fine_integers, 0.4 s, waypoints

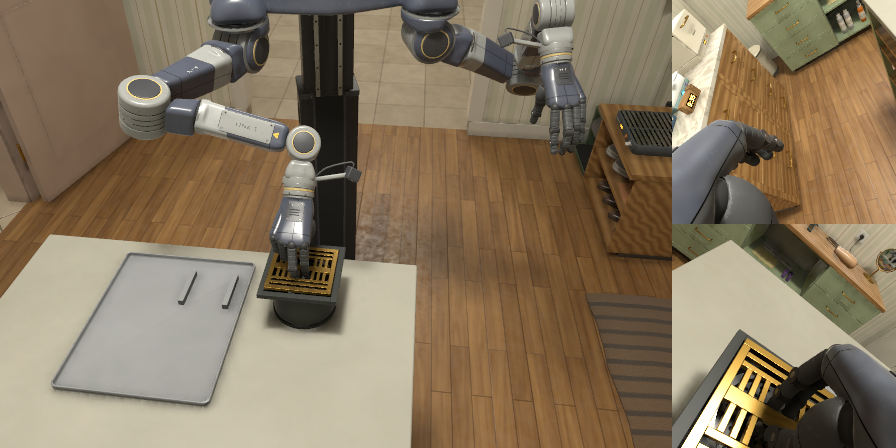R 505 -124 113, 8 -2 -100, 95 -29 8, 9, tips 15 35 125, 24 58 126, 6 59 125, -10 43 56, -22 42 51. L 355 399 280, 0 0 -100, -100 0 0, 96, tips 15 12 123, 21 -106 124, 4 -106 125, -13 -107 122, -28 -104 102. Base. Camera 1313 -158 904, -76 9 -65, 13 99 -1
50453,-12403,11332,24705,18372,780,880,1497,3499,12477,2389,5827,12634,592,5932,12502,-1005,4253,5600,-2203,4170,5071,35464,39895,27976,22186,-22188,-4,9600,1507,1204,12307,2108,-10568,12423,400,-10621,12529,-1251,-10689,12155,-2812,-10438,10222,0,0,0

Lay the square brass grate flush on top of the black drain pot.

50317,-12203,11322,24781,18411,819,0,1747,5426,11760,2132,4579,12136,579,5196,12182,-1016,4273,5585,-2171,4169,5060,35437,39917,27975,22194,-22196,6,9600,1507,1204,12307,2108,-10568,12423,400,-10621,12530,-1252,-10689,12155,-2812,-10438,10222,-19,-16,-2
